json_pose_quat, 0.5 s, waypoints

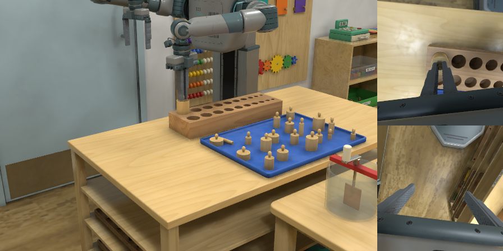R 511 -109 1017, 0 0 -100, 0 100 0, 128. L 699 335 896, 0 0 -100, -100 1 0, 11. Base. Camera 1992 1497 1432, -70 -62 -35, -66 76 -1
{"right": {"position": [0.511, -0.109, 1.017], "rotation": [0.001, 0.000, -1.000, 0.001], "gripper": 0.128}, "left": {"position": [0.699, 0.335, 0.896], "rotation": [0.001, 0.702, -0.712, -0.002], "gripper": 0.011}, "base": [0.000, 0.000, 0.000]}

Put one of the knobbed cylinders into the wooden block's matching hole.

{"right": {"rotation": [0.001, 0.000, -1.000, 0.000]}, "left": {"position": [0.699, 0.335, 0.874], "rotation": [0.000, 0.702, -0.713, -0.001], "gripper": 0.000}}
